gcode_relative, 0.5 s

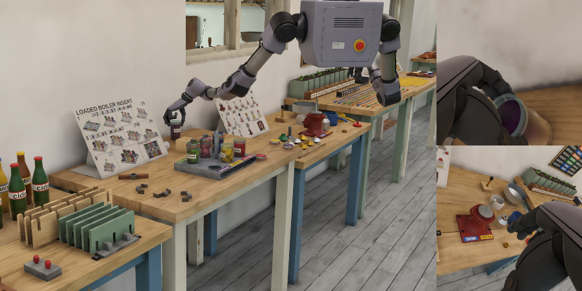R 496 -329 317, 6 0 -100, 100 0 6, 96, tips 15 -12 123, 26 105 124, 5 106 125, -16 106 122, -40 102 103. L 530 609 88, 0 0 -100, -26 -97 0, 47, tips 14 -16 124, 23 -76 125, 5 -78 125, -11 -41 63, -27 -38 57. Base. Camera -2018 893 709, 94 -19 -28, -19 -98 2

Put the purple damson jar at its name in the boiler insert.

T2 G91 G1 X-10.4 Y-8.7 Z38.3 A0.0 B0.0 C0.0 S31.6
T2 M100 (thumb) 1.5 -2.7 -2.9
T2 M100 (index) -0.3 2.4 -0.1
T2 M100 (middle) 0.0 3.9 -0.4
T2 M100 (ring) -0.1 -0.1 -4.1
T2 M100 (little) -0.1 0.0 -3.1
